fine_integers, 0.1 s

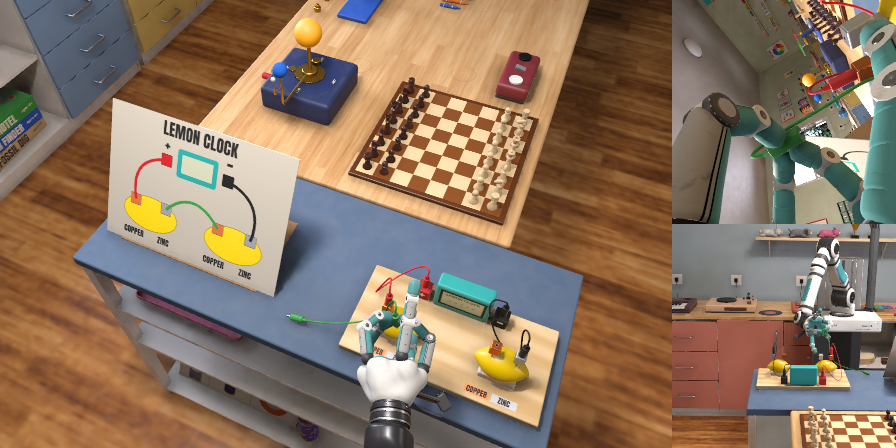R 679 -162 193, 95 32 2, -32 94 -10, 9, tips 0 -12 132, 88 -29 145, 7 10 132, -8 11 132, -95 -31 143. Base. Camera 239 -261 1008, 55 26 -79, 42 -91 0
67873,-16216,19269,-3285,15228,1844,899,0,-1228,13206,8848,-2904,14478,743,964,13163,-762,1058,13229,-9487,-3067,14327,0,0,0

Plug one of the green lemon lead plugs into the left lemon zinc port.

69838,-18127,16430,-3473,15336,2112,0,0,-75,12429,8853,-2911,14471,540,-428,12065,-612,-318,12219,-9965,-3216,13962,0,2,-1
